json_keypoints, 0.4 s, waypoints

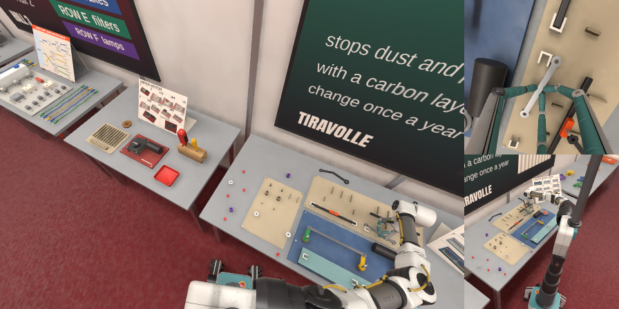R 417 -757 8, 0 0 -100, 86 -51 0, 12, tips 0 -17 200, 8 6 200, -8 6 200. Base. Camera 45 -2 1179, 55 8 -83, 13 -99 -1
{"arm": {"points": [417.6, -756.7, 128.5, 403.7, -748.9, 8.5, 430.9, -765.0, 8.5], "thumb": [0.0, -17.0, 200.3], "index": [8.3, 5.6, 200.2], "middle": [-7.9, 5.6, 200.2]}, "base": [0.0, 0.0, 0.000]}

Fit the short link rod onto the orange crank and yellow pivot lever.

{"arm": {"points": [417.4, -756.1, 125.2, 407.0, -750.5, 5.3, 426.3, -762.0, 5.2], "thumb": [0.0, 1.5, 193.3], "index": [-12.9, -7.2, 190.1], "middle": [12.9, -8.1, 190.2]}}
